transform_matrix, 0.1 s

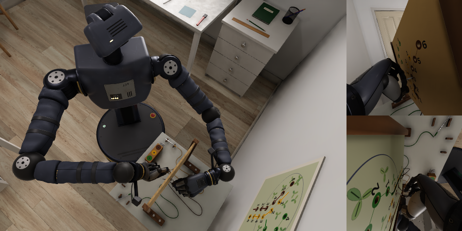R 492 118 903, -2 98 -22, -1 -22 -98, 7, tips 18 31 107, 18 63 108, 6 43 74, -9 40 65, -21 39 59. L 547 126 898, -20 -76 -61, -31 64 -70, 0, tips 18 -38 106, 19 -52 108, 7 -45 64, -10 -42 58, -21 -41 52. Base. Camera 645 14 1791, -40 20 -89, 28 96 9
right matrix: 1.000 -0.007 -0.021 0.492 0.019 -0.220 0.975 0.118 -0.012 -0.975 -0.220 0.903; gripper: 0.007; thumb: 0.018 0.031 0.107; index: 0.018 0.063 0.108; middle: 0.006 0.043 0.074; ring: -0.009 0.040 0.065; little: -0.021 0.039 0.059
left matrix: -0.931 -0.307 -0.199 0.547 -0.049 0.644 -0.763 0.126 0.362 -0.700 -0.615 0.898; gripper: 0.000; thumb: 0.018 -0.038 0.106; index: 0.019 -0.052 0.108; middle: 0.007 -0.045 0.064; ring: -0.010 -0.042 0.058; little: -0.021 -0.041 0.052
base: 0.000 0.000 0.000

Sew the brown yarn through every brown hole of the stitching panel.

right gripper: 0.008; index: 0.018 0.063 0.107; middle: 0.006 0.043 0.073; ring: -0.009 0.040 0.066; little: -0.021 0.040 0.060
left matrix: -0.936 -0.325 -0.137 0.559 -0.108 0.632 -0.768 0.133 0.336 -0.703 -0.626 0.898; thumb: 0.018 -0.041 0.105; index: 0.020 -0.049 0.106; little: -0.021 -0.042 0.052
